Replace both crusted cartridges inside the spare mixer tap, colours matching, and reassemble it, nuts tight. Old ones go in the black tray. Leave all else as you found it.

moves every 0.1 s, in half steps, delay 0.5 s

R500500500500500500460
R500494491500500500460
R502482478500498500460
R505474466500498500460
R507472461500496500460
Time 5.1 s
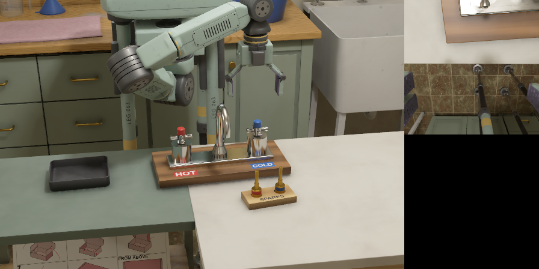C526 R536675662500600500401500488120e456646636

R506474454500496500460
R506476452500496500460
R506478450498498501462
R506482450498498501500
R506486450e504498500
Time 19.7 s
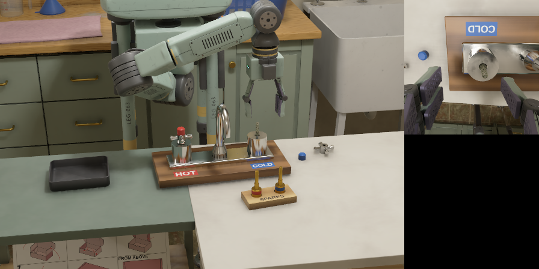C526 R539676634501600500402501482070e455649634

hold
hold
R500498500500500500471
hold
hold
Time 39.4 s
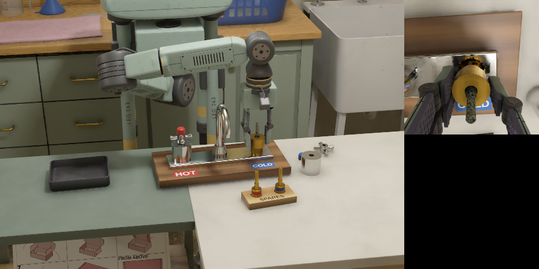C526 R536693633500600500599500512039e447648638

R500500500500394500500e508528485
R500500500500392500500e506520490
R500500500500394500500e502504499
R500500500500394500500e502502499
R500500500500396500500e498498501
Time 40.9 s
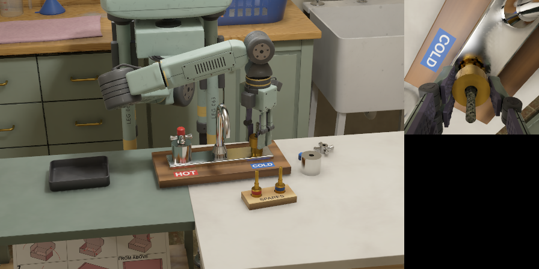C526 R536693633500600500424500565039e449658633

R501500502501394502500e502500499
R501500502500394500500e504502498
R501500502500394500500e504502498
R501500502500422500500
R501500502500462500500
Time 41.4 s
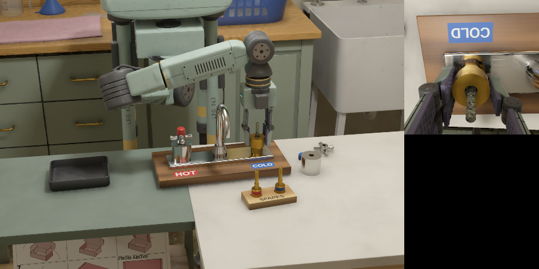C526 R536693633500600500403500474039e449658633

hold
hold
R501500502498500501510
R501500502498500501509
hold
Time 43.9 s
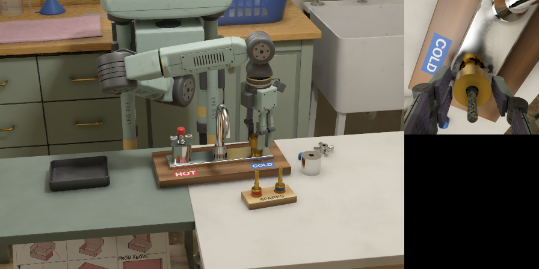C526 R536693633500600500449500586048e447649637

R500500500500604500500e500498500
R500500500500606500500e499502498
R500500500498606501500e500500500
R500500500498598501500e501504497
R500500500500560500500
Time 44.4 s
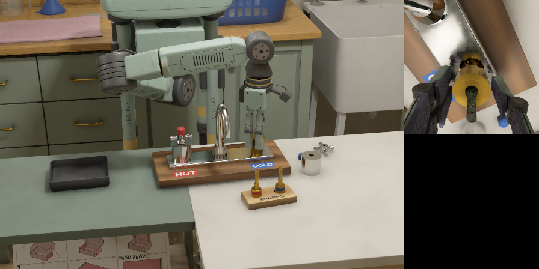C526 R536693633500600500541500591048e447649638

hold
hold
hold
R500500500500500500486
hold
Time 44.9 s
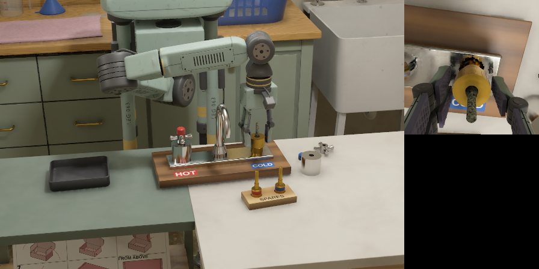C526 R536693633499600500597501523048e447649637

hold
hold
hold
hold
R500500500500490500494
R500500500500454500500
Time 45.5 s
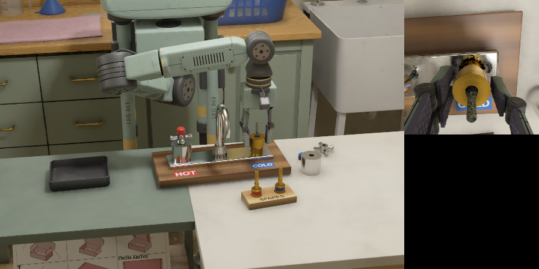C526 R536693633500600500599500512042e447649637

R500500500500416500500
R500500500500398500500e513552473
R500500500500396500500e508532485
R500500500500396500500e504518491
R500500500500394500500e499502498
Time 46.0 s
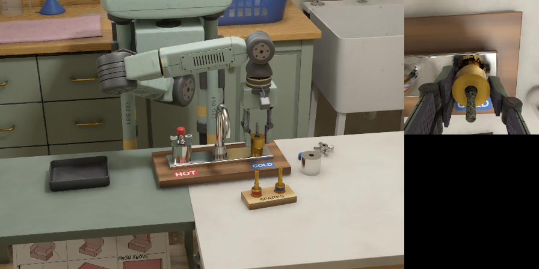C526 R536693633500600500599500515039e447649637

R500500500500394500500e501504497
R500500500500392500500e499496503
R500500500500394500500e499496503
R500500500500392500500e499496503
R500500500500394500500e504504498
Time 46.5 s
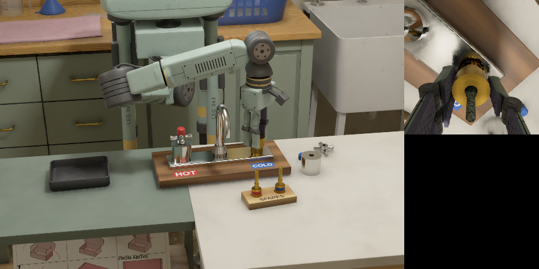C526 R536693633500600500554500584039e449658633

R502500499500396500500e504502498
R502500499500394500500e501494502
R502500499500394500500e502500499
R502500499500394500500e502500499
R502500499500394500500e504504498
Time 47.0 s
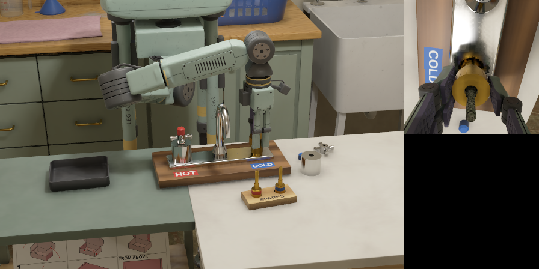C526 R536693633500600500461500592039e449657633

R502500499500394500500e501496502
R502500499500396500500e501496502
R501500502498394501500e501496502
R501500502498394501500e504502498
R501500502501394502500e504500498
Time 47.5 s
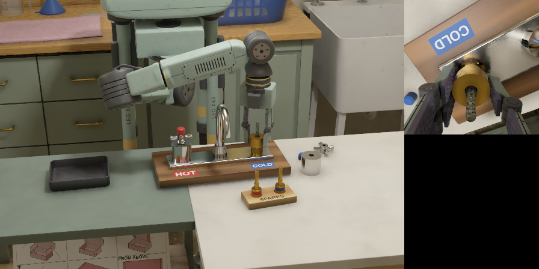C526 R536693633500600500402500522039e449658633

R501500502501402502500
R501500502501440502500
R501500502500476500500
hold
hold
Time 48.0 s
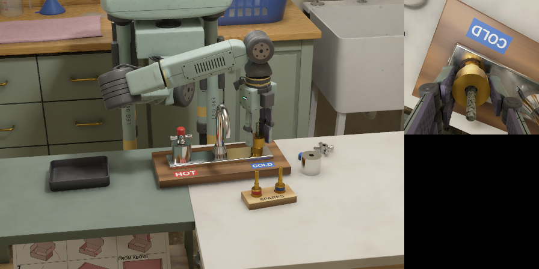C526 R536693633501600500425500434039e449658633

R501500502500502500510
R501500502500502500509
hold
hold
R500500500500510500500
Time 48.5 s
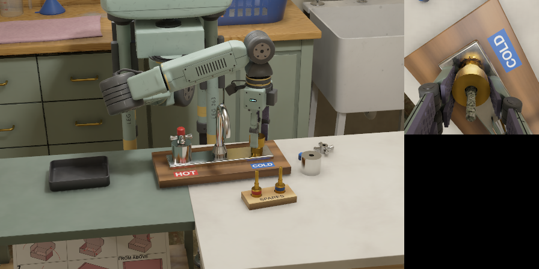C526 R536693633500600500463500407039e450660631

R500500500500546500500
R500500500500584500500e487456523
R500500500498602501500
R499498498500604500500
R500500500499606498500e492472515
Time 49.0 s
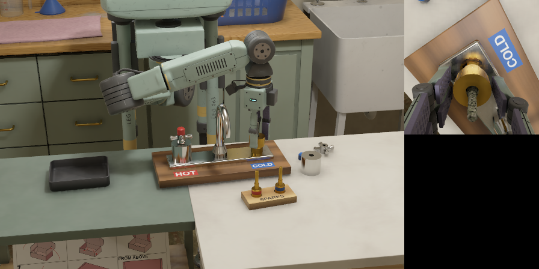C526 R536693633500600500463500407048e450660631

R499500498499606498500e494484510
R500500500500606500500e500500500
R500500500500606500500e500500500
R500500500500606500500e500500500
R500500500500608500500e499502498
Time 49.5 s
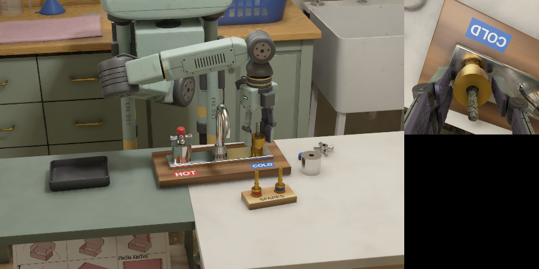C526 R536693634499600500412500452048e448650636

R500500500499606498500e498498501
R500500500499606498500e499504498
R498500501500606500500e500500500
R500500500500608500500e498500501
R500500500500606500500e500502500
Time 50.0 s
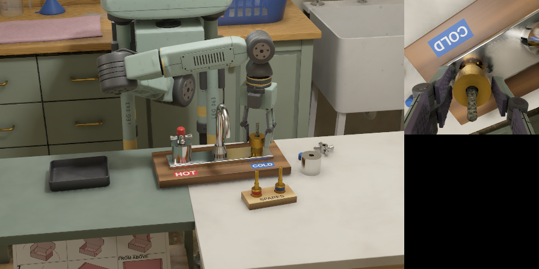C526 R536693633500600500410500544048e447648637

R500500500500608500500e499498503
R500500500500604500500e502500499
R500500500499604498500e500500500
R501500502499606498500e499502498
R500500500500608500500e502508495
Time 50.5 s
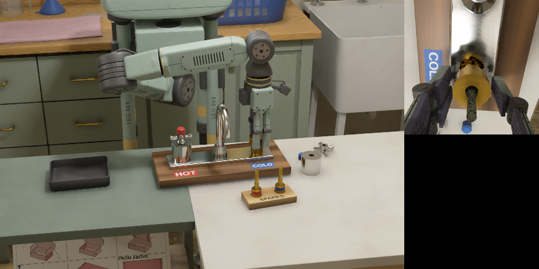C526 R536693633500600500484500599048e447648637

R500500500500604500500e501496502
R500500500500598500500e502502499
R500500500500560500500
R502500499500522500500e502510495
R500500500500504500500
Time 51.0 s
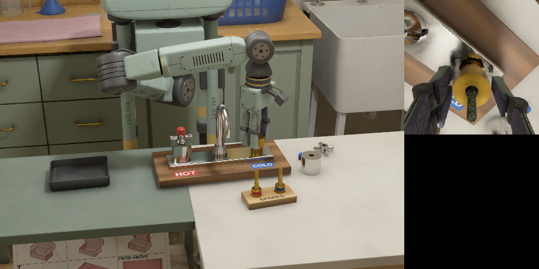C526 R536693633500600500578500563048e447649637

hold
hold
R500500500500500500486
hold
hold
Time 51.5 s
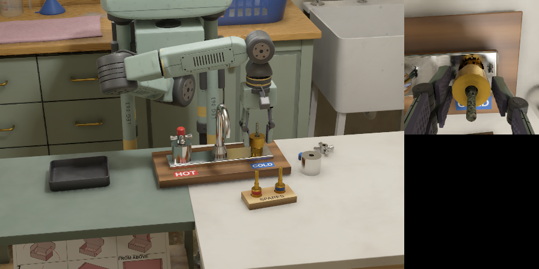C526 R536693633500600500599500513048e447649637

hold
hold
hold
R500500500500498500493
R500500500500498500504
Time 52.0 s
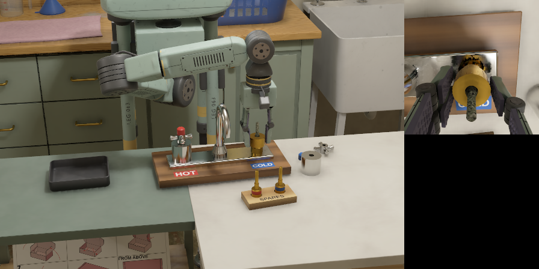C526 R536693633500600500599500512040e447650637

R500500500500490500500
R500500500500454500500
R500500500500416500500
R500500500500398500500
R500498500500396500500e510520488
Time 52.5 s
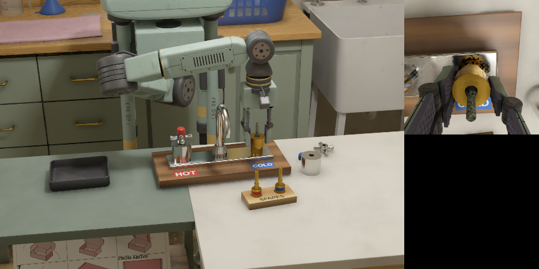C526 R536693633500600500599500513039e447650637

R500498500500394500500e505514493
R500498500500396500500e502500499
R500498500500394500500e501496502
R500498500500392500500e501494502
R502498499500394500500e499492503
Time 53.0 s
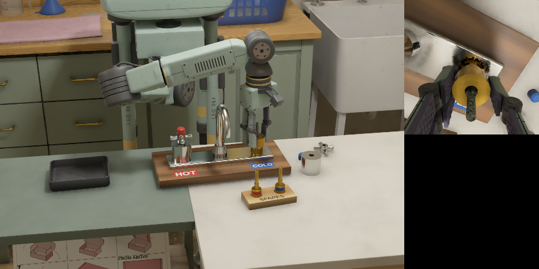C526 R536693633500600500575500567039e449656633

R502496499500394500500e502500499
R502496499500394500500e500500500
R502496499500394500500e504504498
R502496499500396500500e499494503
R502496499500394500500e501494502
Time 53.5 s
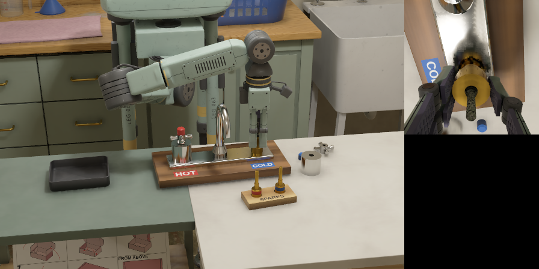C526 R536693633500600500489500599039e449657633

R501496502500394500500e498496501
R501496502500396500500e501504497
R501496502500392500500e502502499
R501496502500394500500e499494503
R501496502500394500500e500498500
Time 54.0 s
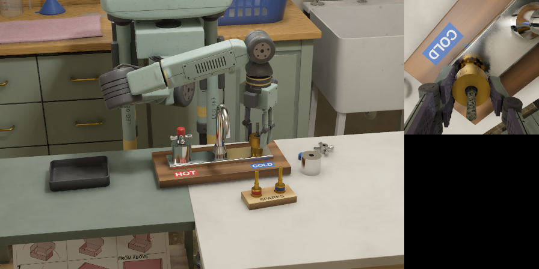C526 R536693633500600500412499548039e449657633

R501496502500394500500e499494503
R501496502502392499500e503508496
R501496502500404500500
R500500500500438500500
hold
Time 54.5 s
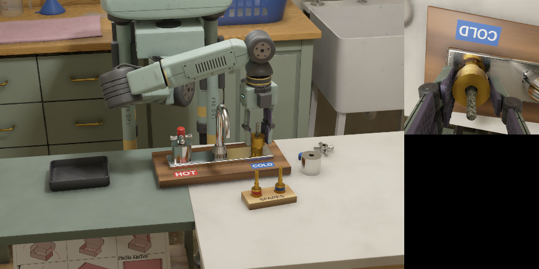C526 R536693633500600500410500457039e449657633

hold
R500496500
R500482500
R500466500
R500450500
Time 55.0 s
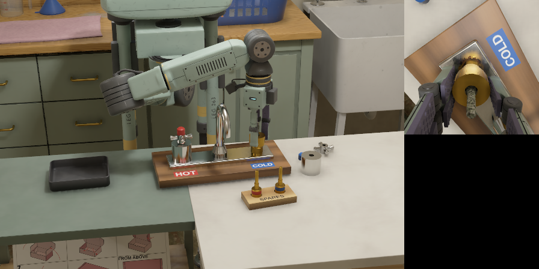C526 R536692633500600500463500407039e450660631

R501440502
R507430505
R516428514
R543448536e550452510
R570478556e565458507
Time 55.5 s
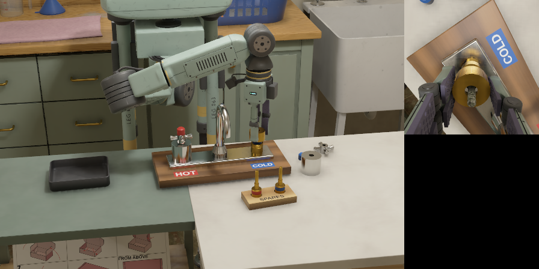C526 R536687633500600500463500407039e451659631

R582510568
R580532567
R571560558
R557582545
R536598531
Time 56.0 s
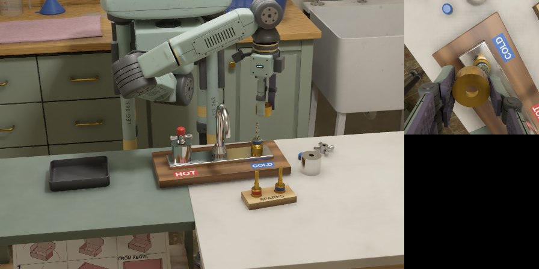C526 R542672638500600500463500407039e458649634

R522608520e513538482
R510600511e501536484
R504582503
R500556500
R500534500
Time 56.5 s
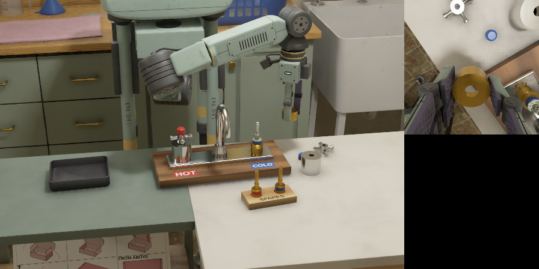C526 R560685653499600499463499407039e475647632

R500514500
R500504500
hold
hold
R500500500
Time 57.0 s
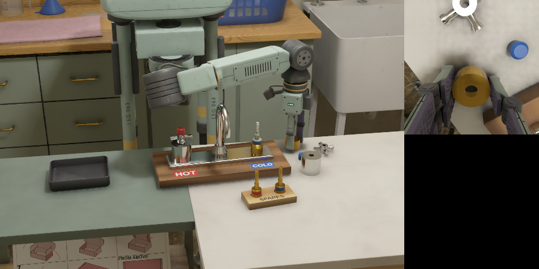C526 R562706655500600500463500407039e477656628

hold
hold
hold
R500500500500500500513
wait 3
R500494500
R500482500
R499458498
R496428497500502500500
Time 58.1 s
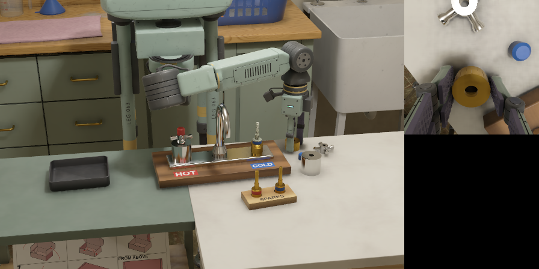C526 R562707655500600500463500407046e477656628

R492404493
R481394485500504500500
R465398471501506502500
R445412454501506502500
R428438440500506500500e437488513
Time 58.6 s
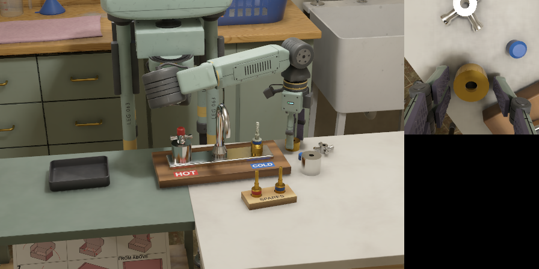C526 R562703655500600500463500407052e477655629

R417464431500506500500e423504508
R417492431e428518504
R432522443499504503500
R454550459499506503500
R476576479498506501500
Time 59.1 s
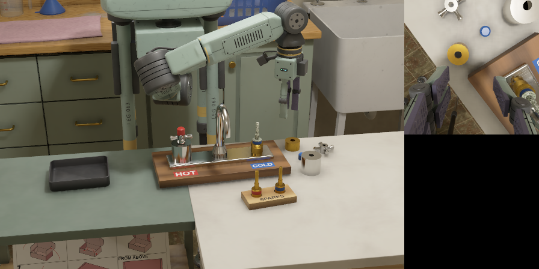C526 R555678649500600500459500409052e471646633

R493582495500504500500
R500564500
R500536500
R500516500
hold
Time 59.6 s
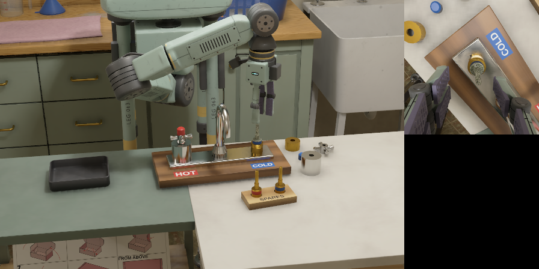C526 R537678634500600500455500411052e454652634

hold
hold
R500498500500500500460
R500500500500500500460
R500500500500500500460
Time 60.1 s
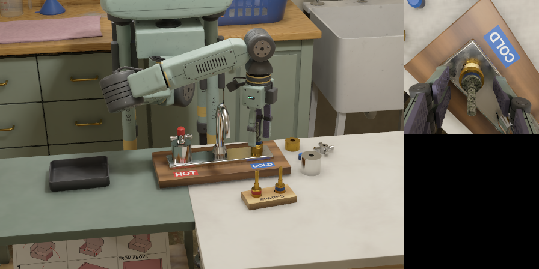C526 R536692633500600500453500412052e450659632

hold
hold
hold
hold
hold
hold
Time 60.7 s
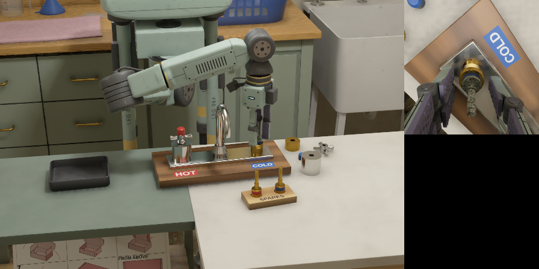C526 R536692633500600500453500412037e450659632

hold
R500494500
R501484502
R501470502
R501458502
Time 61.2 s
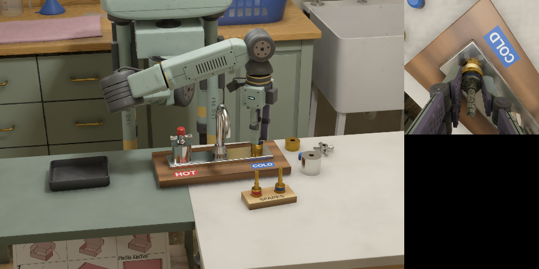C526 R536692633500600500453500412023e450659632

R496448505499504498500
R489440510500510500500
R471444522500518500500e481462524
R444468540500524500500e449472533
R418486549500526500500e422488540
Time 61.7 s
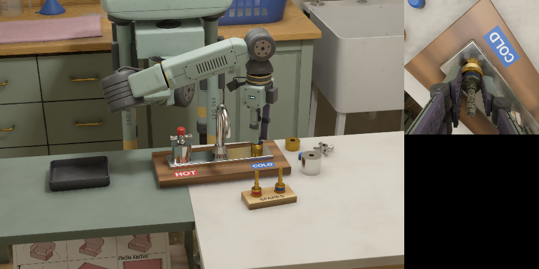C526 R536690633500600500453500412022e451658632

R401496549501526502500
R396500538503528501500
R389502526503528501500e391500577
R388502515503528501500e394498591
R384500511501528502500e399504600
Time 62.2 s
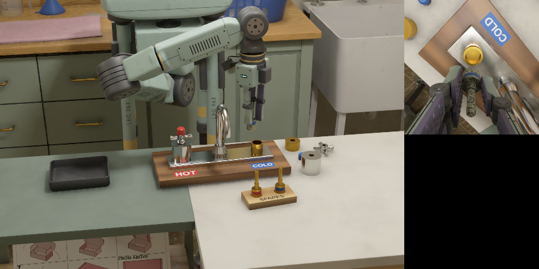C526 R528678640501600499441500419022e441651639

R387500504501526502500e410506605
R387500495501526502500e420496620
R390500483501528502500e434504611
R391502468501528502500e451500604
R394502460501528502500e464504586
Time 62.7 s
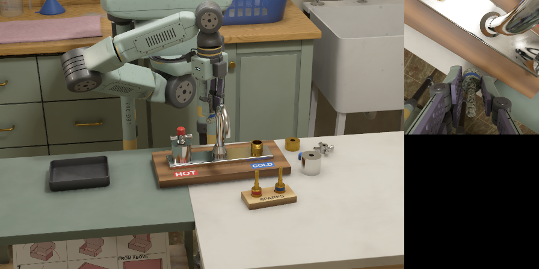C526 R503677647501600499425500434022e420652654

R394500456501528502500e473502575
R396500452498528501500e483496567
R396500451498528501500e488496556
R396500452499526503500e491506534
R396500452499526503500e491512518
